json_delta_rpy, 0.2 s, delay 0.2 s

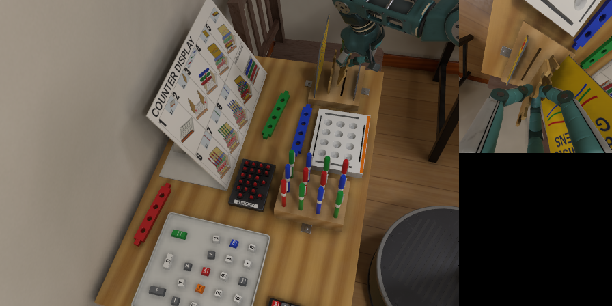R 548 -67 110, 31 -9 -94, 89 38 26, 1, tips 0 -13 153, 5 3 151, -6 3 152. Base. Camera 178 734 936, 43 -38 -82, -77 -63 -11

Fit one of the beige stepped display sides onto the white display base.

{"arm": {"position": {"x": -9.4, "y": 9.1, "z": -0.2}, "rotation": {"roll": -1.1, "pitch": 0.4, "yaw": 4.0}, "grip": 0.11, "thumb": {"thumb_x": 0.0, "thumb_y": 7.5, "thumb_z": -5.3}, "index": {"index_x": -8.9, "index_y": -4.5, "index_z": -8.7}, "middle": {"middle_x": 7.6, "middle_y": -4.9, "middle_z": -8.2}}}
